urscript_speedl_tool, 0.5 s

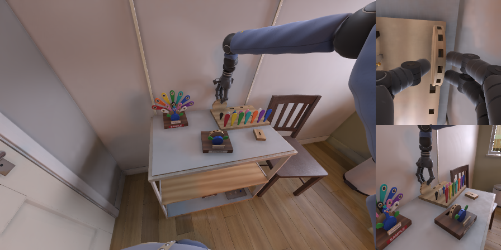R 235 453 798, -2 99 11, -18 -11 98, 21, tips 0 -23 176, 15 20 178, -15 20 178. Base. Camera 1335, 0 66 75, 100 0 0

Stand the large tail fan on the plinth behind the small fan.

speedl(in_tool([0.001, 0.002, 0.003, 0.14, 0.00, 0.00]), a=5)
rq_move(255)
set_thumb([0.000, 0.010, 0.000])
set_index([0.000, -0.012, 0.000])
set_middle([0.000, -0.011, 0.000])
set_base([0.000, 0.000, 0.000])
